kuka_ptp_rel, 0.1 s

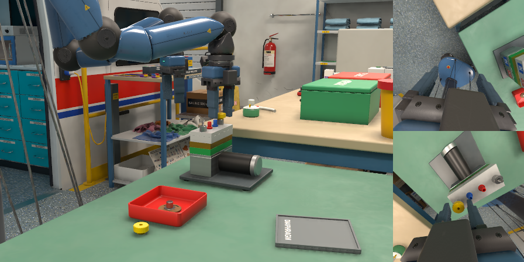R joints -25 24 78 0 -102 81, 535 -7 157, 0 0 -100, -83 -56 0, 40. L joints -8 -1 116 0 -113 26, 414 170 178, 3 0 -100, 31 -95 1, 94. Torso joints 801. Base. Camera 387 -1166 347, 7 98 -20, 100 -7 0

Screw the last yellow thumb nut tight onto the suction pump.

R: PTP_REL {A1 0.19, A2 -0.30, A3 2.31, A4 0.00, A5 -2.00, A6 -1.19}
